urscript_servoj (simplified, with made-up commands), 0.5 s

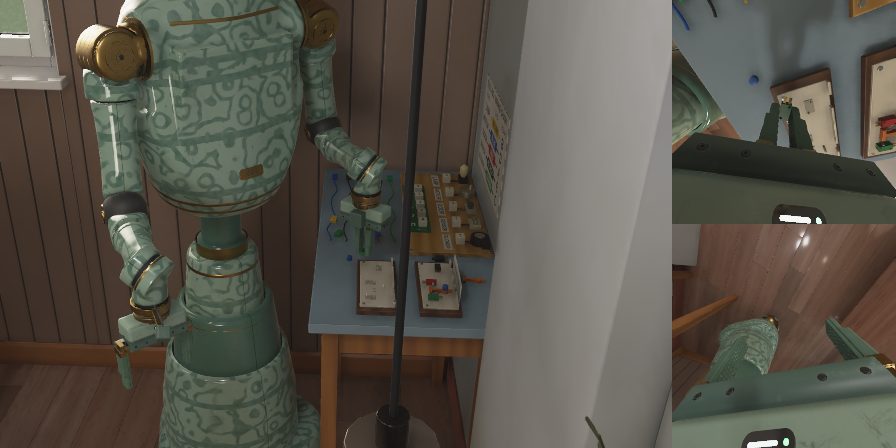R joints 9 4 17 94 138 126 119, 371 -360 62, 0 0 -100, 0 -100 0, 110. L joints -13 16 -13 118 54 -122 -11, 256 235 57, 0 0 -100, 95 31 0, 14. Torso joints 463. Base. Camera 1459 -831 972, -69 56 -47, 62 78 2
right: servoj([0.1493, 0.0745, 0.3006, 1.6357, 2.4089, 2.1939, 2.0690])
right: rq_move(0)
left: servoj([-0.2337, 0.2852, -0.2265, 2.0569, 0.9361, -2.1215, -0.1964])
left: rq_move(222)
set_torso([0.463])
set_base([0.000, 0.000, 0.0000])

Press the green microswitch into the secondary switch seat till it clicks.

left: servoj([-0.0419, 0.3086, -0.3760, 1.9329, 1.0002, -2.1458, -0.4421])
left: rq_move(255)
set_base([0.000, 0.000, 0.0003])
